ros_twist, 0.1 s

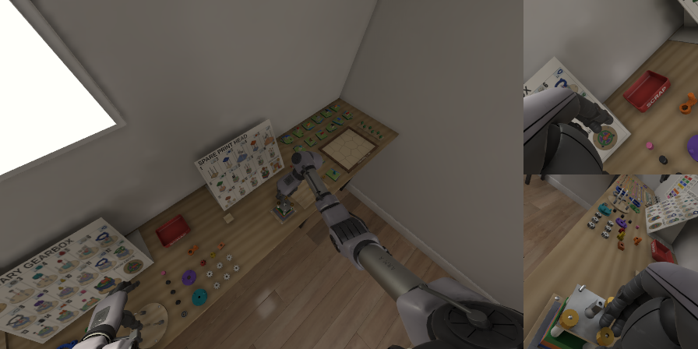R 502 -311 104, 0 0 -100, -6 100 0, 18, tips 15 30 125, 22 63 126, 5 63 125, -11 40 66, -27 38 59. L 369 320 220, 0 0 -100, -100 0 0, 96, tips 15 12 123, 26 -105 124, 5 -106 125, -16 -106 122, -40 -102 103. Base. Head -28 58. Camera 221 -32 910, 47 -25 -85, -47 -88 0

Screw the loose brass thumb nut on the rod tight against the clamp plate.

right_twist: {linear: {x: 0.000, y: 0.000, z: 0.000}, angular: {x: 0.00, y: 0.00, z: 0.00}}
right_gripper: {position: 0.010}
right_thumb: {thumb_x: 0.000, thumb_y: 0.018, thumb_z: -0.001}
right_index: {index_x: 0.004, index_y: 0.010, index_z: 0.001}
right_middle: {middle_x: 0.000, middle_y: -0.016, middle_z: 0.000}
right_ring: {ring_x: 0.000, ring_y: 0.000, ring_z: 0.000}
right_little: {little_x: 0.000, little_y: 0.000, little_z: 0.000}
left_twist: {linear: {x: 0.000, y: 0.000, z: 0.000}, angular: {x: 0.00, y: 0.00, z: 0.00}}
left_gripper: {position: 0.096}
left_thumb: {thumb_x: 0.000, thumb_y: 0.000, thumb_z: 0.000}
left_index: {index_x: 0.000, index_y: 0.000, index_z: 0.000}
left_middle: {middle_x: 0.000, middle_y: 0.000, middle_z: 0.000}
left_ring: {ring_x: 0.000, ring_y: 0.000, ring_z: 0.000}
left_little: {little_x: 0.000, little_y: 0.000, little_z: 0.000}
cmd_vel: {linear: {x: 0.000, y: 0.000}, angular: {z: 0.00}}
head: {pan: 0.00, tilt: 0.00}
